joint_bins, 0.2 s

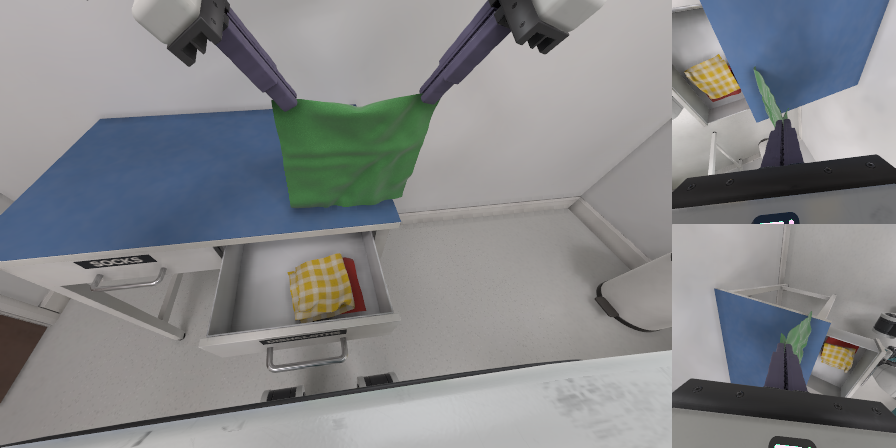R joints 107 53 -71 103 100 -92 -40, 499 -199 999, 38 29 -88, -92 0 -40, 2. L joints 119 34 -91 94 -65 69 148, 501 21 1000, 27 -49 -83, 95 0 31, 2. Torso joints 184. Base. Head -7 52. Camera 145 -9 1147, 62 -7 -78, -12 -99 0

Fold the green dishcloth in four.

124 127 127 126 125 132 126 7 124 127 126 126 126 125 125 7 128 128 128 128 128 128
